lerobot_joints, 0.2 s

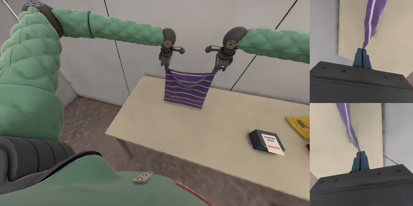R joints 104 45 -100 113 82 -79 -21, 775 -157 354, 29 0 -96, 96 0 29, 2. L joints 107 42 -107 113 82 -74 -18, 774 135 331, 30 0 -96, -96 -1 -30, 2. Torso joints 754. Base. Head 17 49. Camera 140 23 710, 62 19 -76, 29 -96 0
{"right_j1.pos": 103.5, "right_j2.pos": 45.1, "right_j3.pos": -100.4, "right_j4.pos": 112.7, "right_j5.pos": 82.1, "right_j6.pos": -78.9, "right_j7.pos": -21.3, "right_grip.pos": 1, "left_j1.pos": 107.1, "left_j2.pos": 42.1, "left_j3.pos": -107.4, "left_j4.pos": 112.8, "left_j5.pos": 82.4, "left_j6.pos": -73.7, "left_j7.pos": -17.7, "left_grip.pos": 2, "t1.pos": 754.1, "forward.pos": 0.0, "left.pos": 0.0, "turn_left.pos": 0.0, "pan.pos": 17.2, "tilt.pos": 48.7}

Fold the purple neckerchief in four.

{"right_j1.pos": 103.6, "right_j2.pos": 45.6, "right_j3.pos": -100.1, "right_j4.pos": 114.2, "right_j5.pos": 82.8, "right_j6.pos": -79.7, "right_j7.pos": -20.6, "right_grip.pos": 2, "left_j1.pos": 107.2, "left_j2.pos": 42.4, "left_j3.pos": -107.1, "left_j4.pos": 114.0, "left_j5.pos": 83.4, "left_j6.pos": -74.7, "left_j7.pos": -17.3, "left_grip.pos": 3, "t1.pos": 754.1, "forward.pos": 0.0, "left.pos": 0.0, "turn_left.pos": 0.0, "pan.pos": 17.0, "tilt.pos": 48.7}
